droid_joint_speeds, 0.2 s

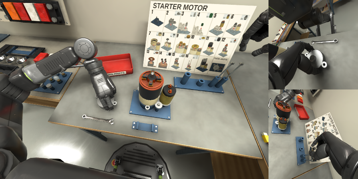R joints 112 66 -72 101 113 -82 -15, 462 -271 1064, 0 0 -100, 56 83 0, 7, tips 15 31 124, 16 62 126, 6 43 74, -10 41 66, -22 39 60. L joints 70 53 -62 114 115 -97 -81, 334 190 842, 0 0 -100, 79 61 0, 74, tips 15 -1 124, 24 -90 125, 6 -90 125, -10 -41 57, -21 -40 52. Torso joints 198. Base. Camera 138 13 1269, 53 12 -84, 17 -98 -3

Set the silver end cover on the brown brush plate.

[0.00, 0.00, 0.00, 0.00, 0.00, 0.00, 0.00, 0.92, 0.000, 0.000, 0.000, 0.000, 0.000, 0.000, 0.000, 0.000, 0.000, 0.000, 0.000, 0.000, 0.000, 0.000, 0.000, 0.00, 0.00, 0.00, 0.00, 0.00, 0.00, 0.00, 0.39, 0.000, 0.000, 0.000, 0.000, 0.000, 0.000, 0.000, 0.000, 0.000, 0.000, -0.009, -0.004, -0.002, -0.005, -0.004, 0.000, 0.000, 0.000, 0.00]
